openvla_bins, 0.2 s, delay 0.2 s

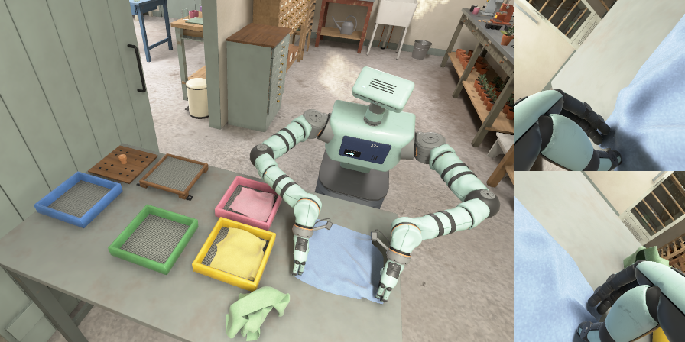R 136 313 965, -5 78 62, -28 59 -76, 19, tips 12 23 104, 18 54 105, 3 56 105. L 375 368 913, -5 78 62, 39 -56 73, 19, tips 13 -23 105, 18 -56 106, 3 -54 105. Base. Camera 858, 4 -77 -63

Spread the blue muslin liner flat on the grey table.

128 128 128 128 128 128 0 128 128 128 128 128 128 128 128 128 128 128 128 128 128 128 0 128 126 128 128 129 128 128 128 128 128 128 128
